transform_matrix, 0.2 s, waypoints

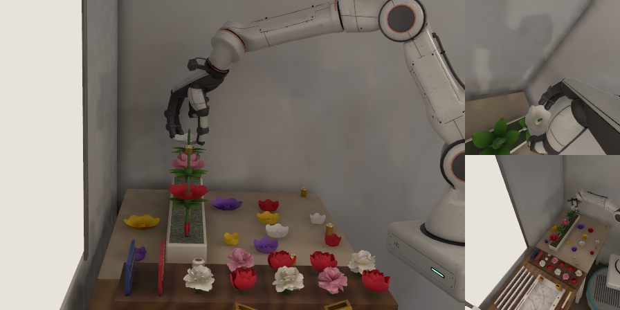R 600 -465 188, 0 0 -100, 42 -91 0, 78, tips 21 15 177, 34 115 178, 9 115 178, -14 58 86, -30 57 78. Base. Camera 1029 1157 553, -32 -92 -24, -95 31 5
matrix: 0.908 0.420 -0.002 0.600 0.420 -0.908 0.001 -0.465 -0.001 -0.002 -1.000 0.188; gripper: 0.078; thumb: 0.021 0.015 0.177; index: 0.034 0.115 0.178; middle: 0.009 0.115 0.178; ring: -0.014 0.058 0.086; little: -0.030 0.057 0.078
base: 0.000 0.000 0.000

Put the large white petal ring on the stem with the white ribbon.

matrix: 0.909 0.418 -0.002 0.599 0.418 -0.909 0.002 -0.465 -0.001 -0.003 -1.000 0.174; gripper: 0.064; thumb: 0.021 0.019 0.177; index: 0.033 0.113 0.178; middle: 0.009 0.114 0.178; ring: -0.014 0.058 0.087
